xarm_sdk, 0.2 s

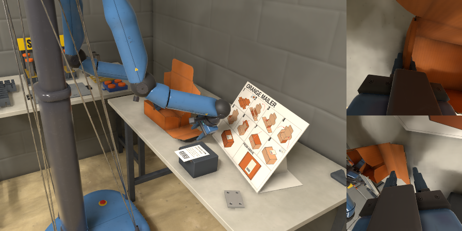R 415 -271 50, 1 62 -78, -1 -78 -62, 46. L 425 105 22, 42 0 -91, -1 -100 0, 14. Base. Camera -345 -1199 725, 50 74 -44, 84 -55 3
right.set_servo_cartesian([415.3, -271.1, 50.3, -141.6, 0.0, -1.1])
right.set_gripper_position(416)
left.set_servo_cartesian([424.7, 104.5, 22.3, 179.9, -25.0, -0.4])
left.set_gripper_position(125)
base.move(0.0, 0.0, 0.0)

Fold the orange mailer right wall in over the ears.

right.set_servo_cartesian([416.5, -266.5, 38.4, -130.6, -0.2, -1.1])
left.set_servo_cartesian([426.0, 105.9, 13.6, 179.9, -26.2, 0.1])
left.set_gripper_position(105)
base.move(0.0, -0.2, 0.0)
